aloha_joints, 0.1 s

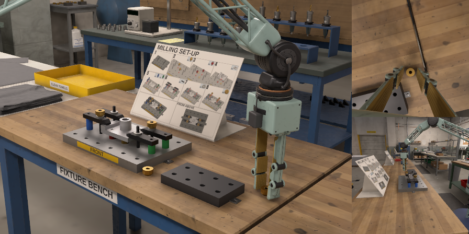R joints 30 59 71 0 50 -7, 865 -487 878, 0 0 -100, -40 -92 0, 48. Torso joints 159. Camera -124 -1056 1436, 70 63 -32, 67 -74 1
[0.528, 1.025, 1.247, 0.001, 0.870, -0.121, 0.27, 0.159]

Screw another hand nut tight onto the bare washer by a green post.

[0.528, 1.025, 1.247, 0.001, 0.870, -0.121, 0.04, 0.159]
